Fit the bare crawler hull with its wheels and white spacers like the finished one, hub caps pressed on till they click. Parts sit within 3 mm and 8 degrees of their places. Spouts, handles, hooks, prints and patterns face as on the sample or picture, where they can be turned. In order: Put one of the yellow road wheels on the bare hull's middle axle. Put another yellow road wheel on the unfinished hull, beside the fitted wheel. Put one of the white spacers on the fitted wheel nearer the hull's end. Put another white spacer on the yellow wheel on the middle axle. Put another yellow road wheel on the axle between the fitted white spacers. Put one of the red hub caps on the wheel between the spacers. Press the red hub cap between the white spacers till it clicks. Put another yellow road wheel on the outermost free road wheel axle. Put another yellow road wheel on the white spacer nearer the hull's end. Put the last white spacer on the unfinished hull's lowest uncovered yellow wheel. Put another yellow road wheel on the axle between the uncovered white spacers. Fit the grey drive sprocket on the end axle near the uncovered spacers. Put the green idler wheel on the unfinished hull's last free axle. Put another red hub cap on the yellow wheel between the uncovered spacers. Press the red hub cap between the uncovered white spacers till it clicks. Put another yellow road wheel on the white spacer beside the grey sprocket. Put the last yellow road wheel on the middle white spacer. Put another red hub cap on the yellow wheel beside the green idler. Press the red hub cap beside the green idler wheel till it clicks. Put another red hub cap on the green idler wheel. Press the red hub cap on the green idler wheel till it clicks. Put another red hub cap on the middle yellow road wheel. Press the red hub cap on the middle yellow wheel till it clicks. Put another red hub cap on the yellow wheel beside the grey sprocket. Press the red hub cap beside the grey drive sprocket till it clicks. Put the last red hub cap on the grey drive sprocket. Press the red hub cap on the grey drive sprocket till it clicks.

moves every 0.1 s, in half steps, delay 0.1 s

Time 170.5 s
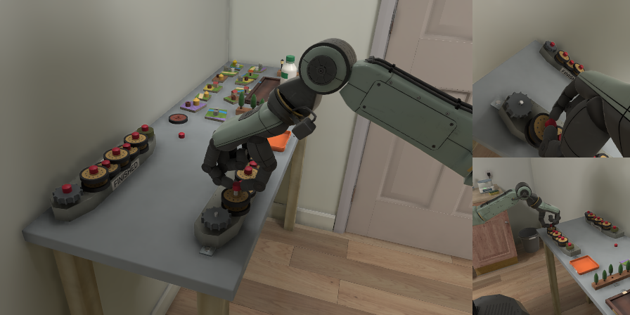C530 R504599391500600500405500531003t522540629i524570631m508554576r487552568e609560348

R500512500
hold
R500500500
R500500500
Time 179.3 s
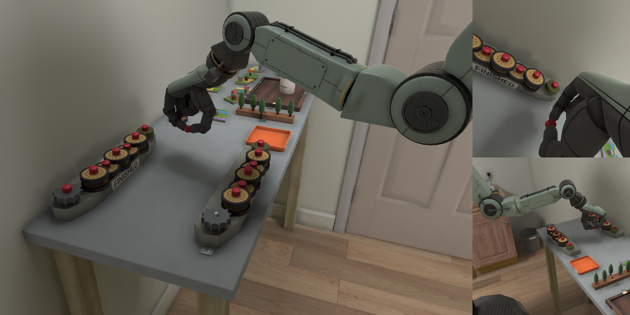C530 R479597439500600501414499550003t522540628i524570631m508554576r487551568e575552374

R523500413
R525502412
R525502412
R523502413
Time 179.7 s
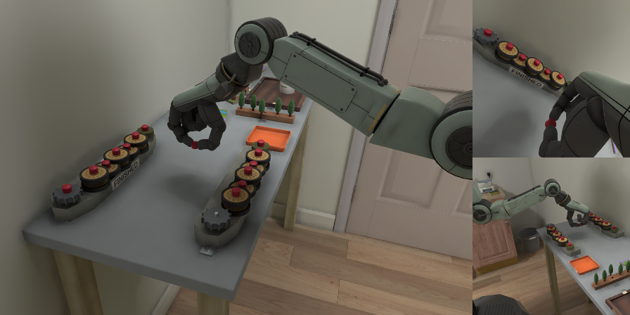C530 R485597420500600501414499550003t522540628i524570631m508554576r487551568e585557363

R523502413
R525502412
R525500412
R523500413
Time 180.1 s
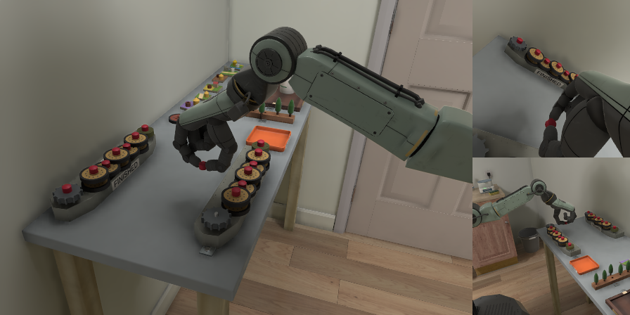C530 R490597403500600501414499550003t522540628i524570631m508554576r487551568e593559356

R525500415
R524504421
R521512430497498500500
R514516448
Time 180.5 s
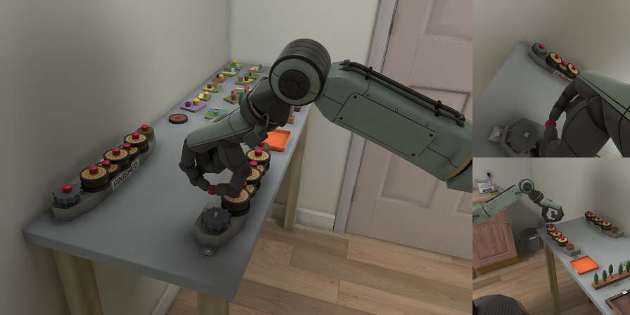C530 R495598385500600501413499550003t522540628i524570631m508554576r487551568e603560350

R508516470
R503514488
hold
R500500500
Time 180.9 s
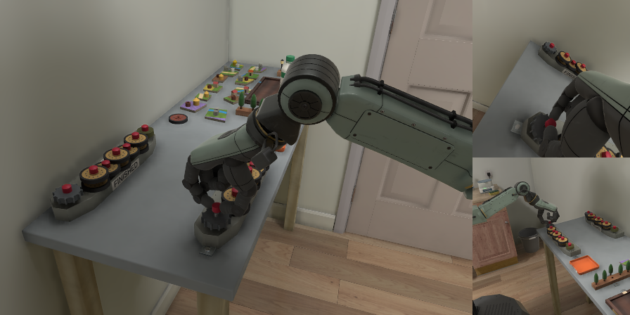C530 R496601379500600500413500550003t522540628i524570631m508554576r487551568e607560349

hold
hold
R500502500
R498506501
R498510501
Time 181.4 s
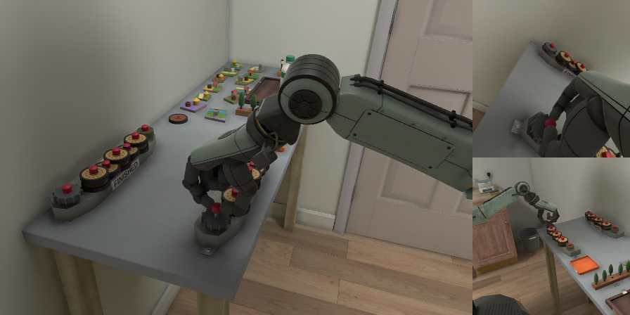C530 R496601379500600500413500550003t522540628i524570631m508554576r487551568e607560349

R500510500
R500506500
hold
R500502500i501495497r500501499
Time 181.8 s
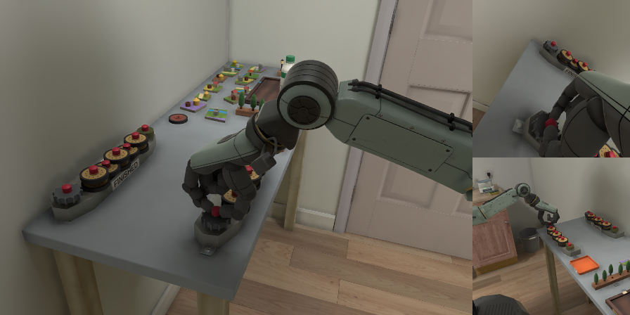C530 R496603379500600500413500550003t522540628i524570631m508554576r487551568e608560349

R500504500
hold
hold
hold
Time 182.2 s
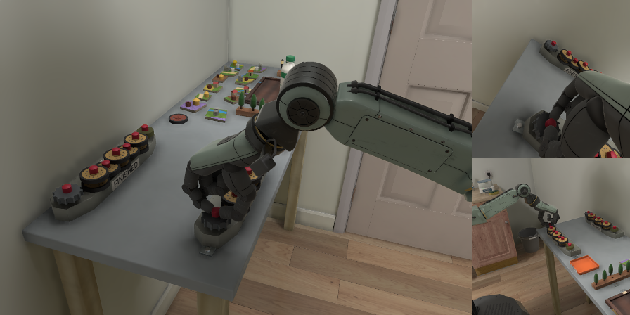C530 R496603379500600500413500550003t522540629i524570630m508554576r487552567e608560349

R500502500t501502499i501498499
R500504500t500500499i500499500
Rt500499500i500501500
R500498500
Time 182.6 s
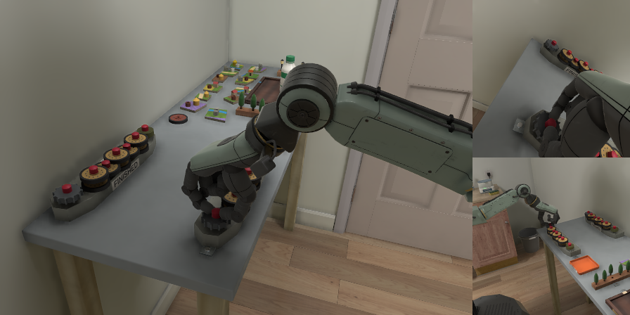C530 R496604379500600500413500550005t522538628i524570630m508554576r487552567e608560349

Rt500499500i500501500
R500496500t500499500i500501500
R500492500t500496500i499504499
R500488500
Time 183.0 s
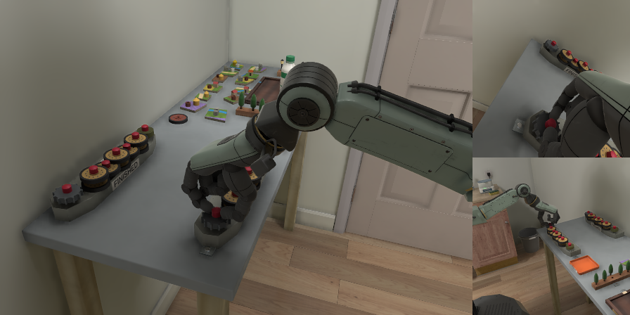C530 R496603379500600500413500550006t522537629i524572630m508554576r487552567e608560349

R504486499t500498500i499504500m500499503r500499502
R509486496t500501500m500499507r500497507
R518490494m500498509r500497508
R524494492m500499508r500497508
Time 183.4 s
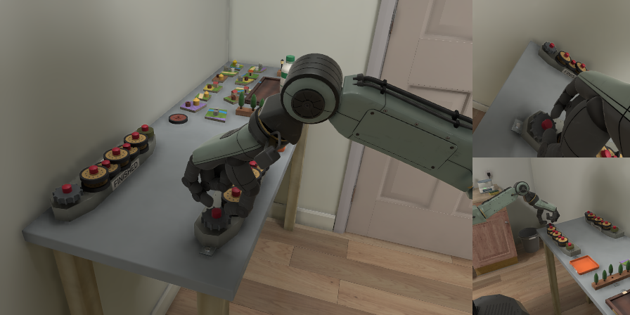C530 R498600378500600500413500550009t522536629i524576630m508552582r487549573e609560349

R518502494m500500507r500499506
R506508498r500500504
R502514499m500501503r500501503
R503518500
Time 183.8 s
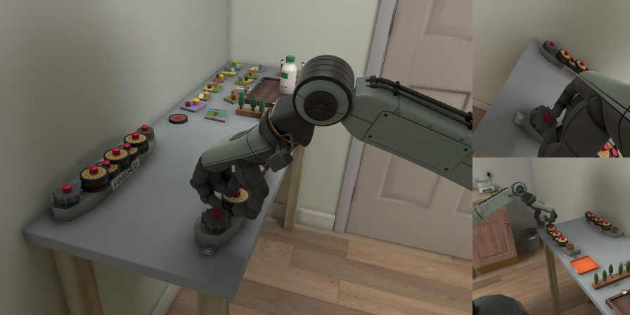C530 R501601377500600500413500549009t522536629i524576630m508552588r487548579e612560348

R506526498i500501501r500500501
R508536497
R509544496i499502504
R514550495i499502506
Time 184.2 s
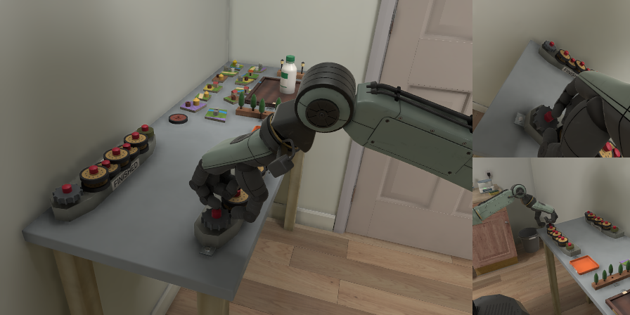C530 R500602378497600501413497550008t522536629i524575625m508552589r487548580e613560348

R514550495
hold
Ri498503509
Ri498503510
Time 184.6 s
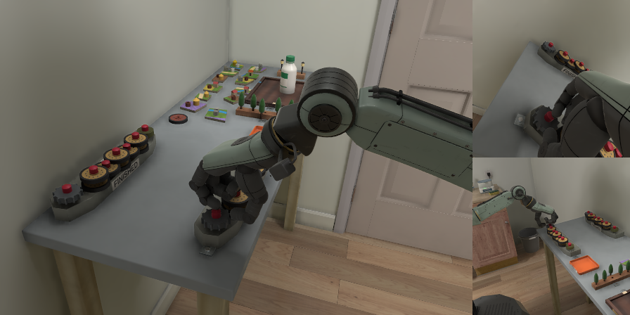C530 R500603378495600501413495550008t522536628i525575624m508552589r487548580e614560348

R514542492i498504511
R512528493i498505512
R508514494i498506512
R505500496
